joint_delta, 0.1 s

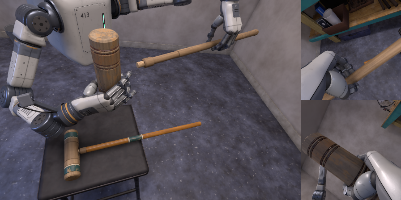R joints 5 37 4 106 143 -57 11, 393 -138 964, -28 91 32, 95 21 22, 34, tips 16 27 123, 21 93 127, 4 59 125, -12 74 122, -28 103 103. L joints 107 43 -74 69 89 -100 10, 506 232 987, -27 7 -96, -92 29 28, 21, tips 16 -29 124, 21 -65 126, 4 -65 125, -12 -64 122, -28 -61 110. Torso joints 403. Camera 671 -355 1245, -38 56 -73, 75 66 12

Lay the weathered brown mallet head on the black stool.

R479536510506474509506485t502517496i499494501m500491497r500500500 L471575516593495544513485t501469488i500518494m500508497r500505499l500500500
